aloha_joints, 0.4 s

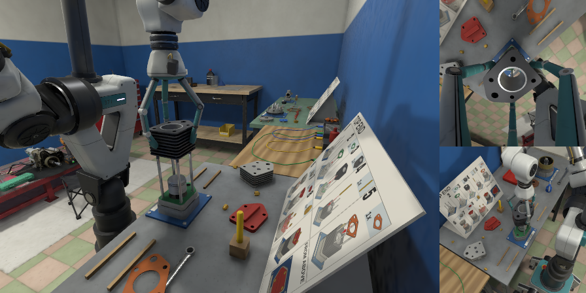R joints 146 29 -106 123 -48 79 69, 293 -13 211, -1 -2 -100, -97 -25 2, 91, tips 0 -51 199, 42 25 199, -49 28 200. Torso joints 260. Camera 611 -451 392, -37 86 -36, 92 39 -2
[2.547, 0.499, -1.845, 2.142, -0.833, 1.374, 1.200, 0.52, 0.000, -0.051, 0.199, 0.042, 0.025, 0.199, -0.049, 0.028, 0.200, 0.260]

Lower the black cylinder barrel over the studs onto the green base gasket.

[2.549, 0.496, -1.865, 2.156, -0.842, 1.347, 1.201, 0.44, 0.000, 0.002, 0.184, -0.021, -0.009, 0.173, 0.020, -0.015, 0.172, 0.261]
